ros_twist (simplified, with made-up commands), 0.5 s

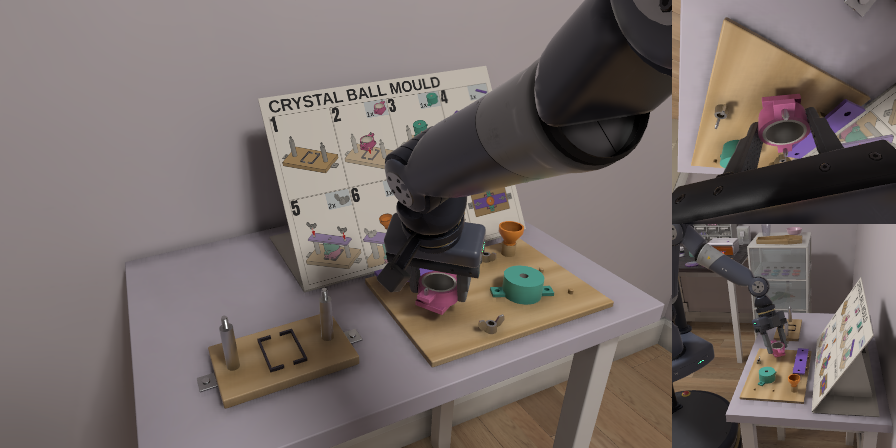R 516 202 53, 40 -7 -91, 17 99 0, 53. Camera -54 190 450, 85 22 -47, 23 -97 -5

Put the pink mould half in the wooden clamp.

twist: {linear: {x: -0.194, y: 0.138, z: 0.057}, angular: {x: 0.01, y: 0.07, z: 1.07}}
gripper: {position: 0.042}
